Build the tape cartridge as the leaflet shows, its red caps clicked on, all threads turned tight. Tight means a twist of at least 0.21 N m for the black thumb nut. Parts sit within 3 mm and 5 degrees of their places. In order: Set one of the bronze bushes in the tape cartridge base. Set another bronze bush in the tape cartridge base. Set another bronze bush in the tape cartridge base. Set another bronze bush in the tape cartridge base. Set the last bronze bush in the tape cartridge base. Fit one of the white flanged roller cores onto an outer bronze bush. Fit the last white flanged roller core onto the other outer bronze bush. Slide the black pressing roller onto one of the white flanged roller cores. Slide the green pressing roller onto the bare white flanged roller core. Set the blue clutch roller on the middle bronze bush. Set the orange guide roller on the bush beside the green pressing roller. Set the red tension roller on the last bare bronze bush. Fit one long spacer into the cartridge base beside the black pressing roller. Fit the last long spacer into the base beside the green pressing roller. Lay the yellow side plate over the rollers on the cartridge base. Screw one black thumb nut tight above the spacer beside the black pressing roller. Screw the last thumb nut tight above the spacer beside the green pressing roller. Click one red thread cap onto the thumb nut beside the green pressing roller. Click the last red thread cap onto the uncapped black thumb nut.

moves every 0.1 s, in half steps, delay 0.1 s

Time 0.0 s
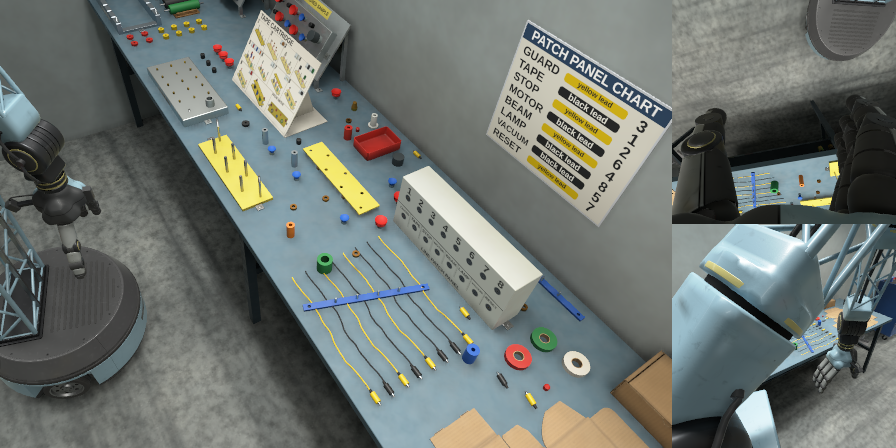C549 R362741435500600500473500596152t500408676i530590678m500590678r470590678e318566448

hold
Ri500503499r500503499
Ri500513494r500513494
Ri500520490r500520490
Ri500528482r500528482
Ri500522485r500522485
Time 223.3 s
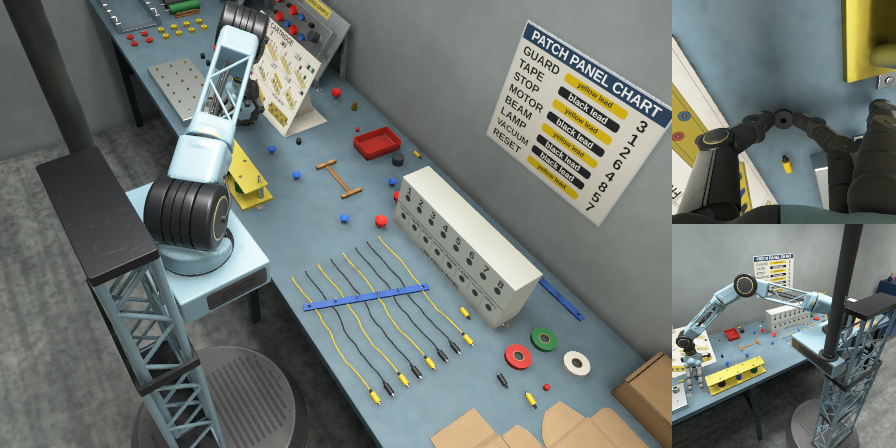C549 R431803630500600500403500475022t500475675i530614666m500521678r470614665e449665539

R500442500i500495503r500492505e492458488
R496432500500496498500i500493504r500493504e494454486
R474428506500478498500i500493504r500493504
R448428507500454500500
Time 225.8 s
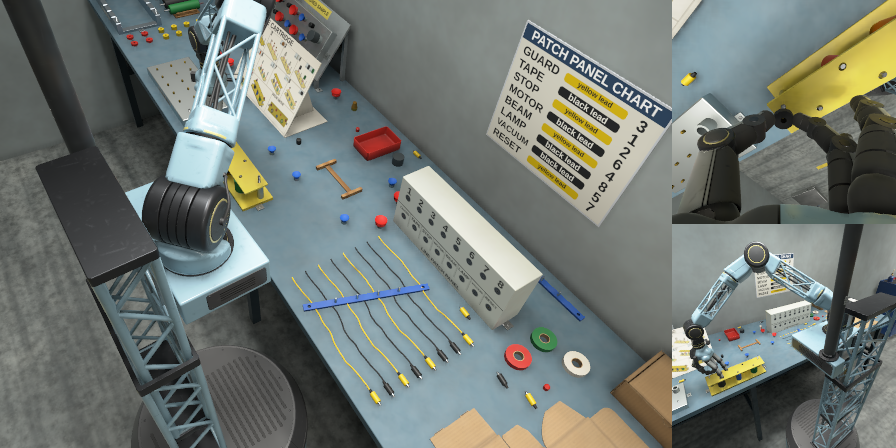C549 R411776603500600500492500400022t500476675i530595676m500521678r470595677e456634525

R500514500
R500510500
hold
hold
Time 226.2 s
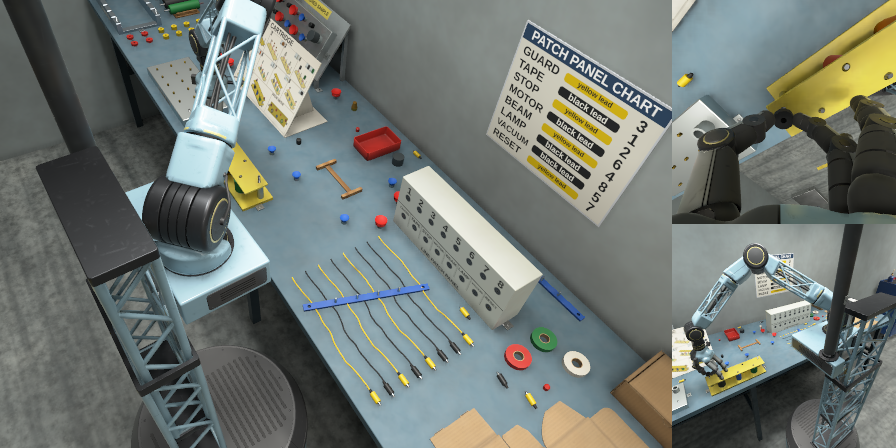C549 R411779603500600500492500400022t500476675i530595676m500521678r470595677e456636526

R500508498
R500516498
R500520500
R500516500
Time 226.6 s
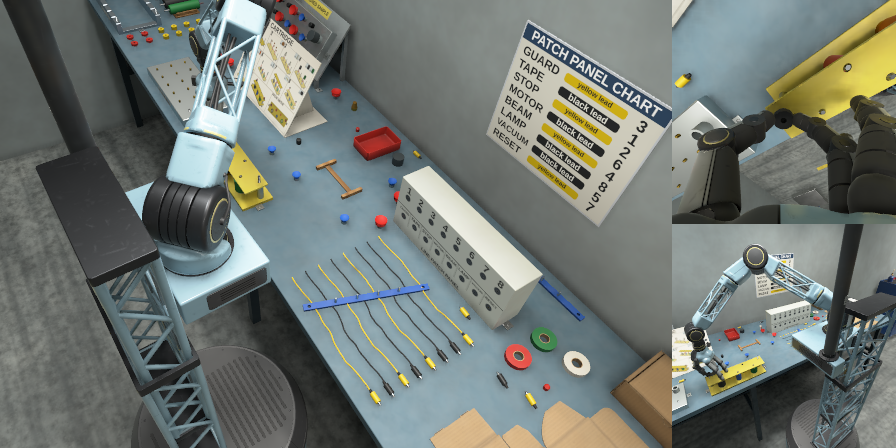C549 R411780603500600500491500400022t500476675i530595676m500521678r470595677e456637527

R500512500
R498510498500508500500
R498506498500540500500
R498502498500576500500
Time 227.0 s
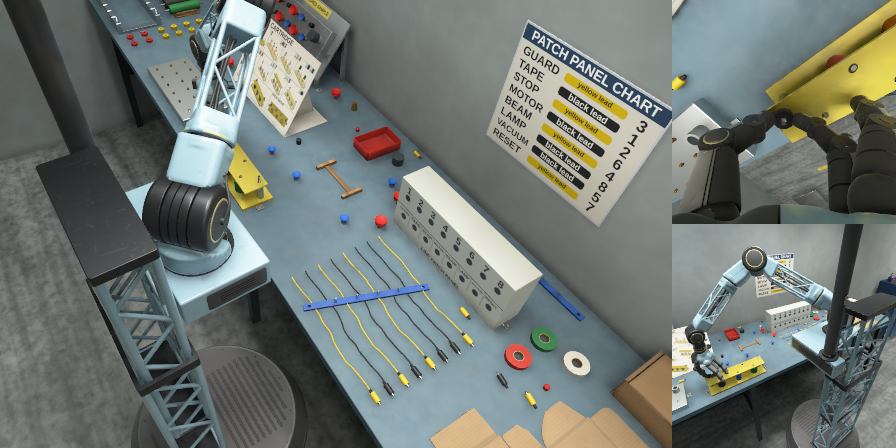C549 R411783603500600500491500400022t500476675i530595676m500521678r470595677e455638528

R498502498500598500500
R498502498500604500500
R500502498498606500500e444484495
R500502500498606500500
